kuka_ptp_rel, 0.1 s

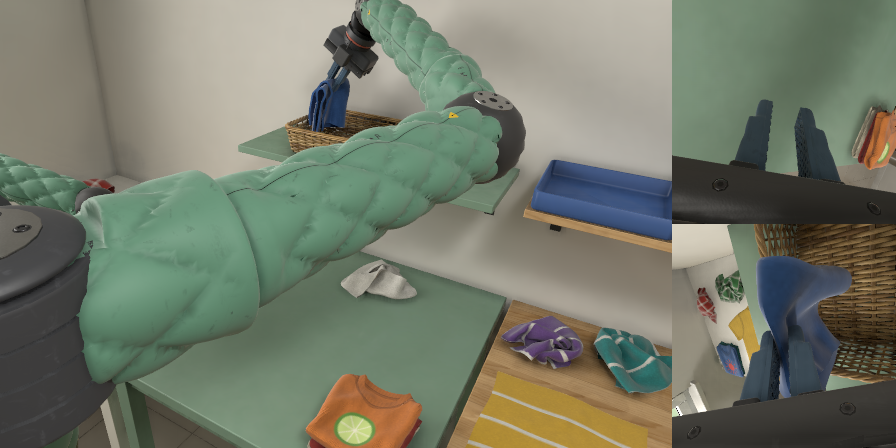R joints 91 21 -75 68 -77 74 47, 987 43 1311, 12 56 -82, 3 -83 -56, 9. L joints 72 69 -102 131 59 -36 81, 582 208 940, 30 -53 -79, 11 -81 58, 21. Torso joints 797. Base. Camera -31 -546 1558, 77 43 -46, 50 -87 3

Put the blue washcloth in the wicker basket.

R: PTP_REL {A1 -0.21, A2 -0.17, A3 -0.06, A4 -0.47, A5 -0.04, A6 -0.13, A7 -0.42}
R: GRIP(5.8)
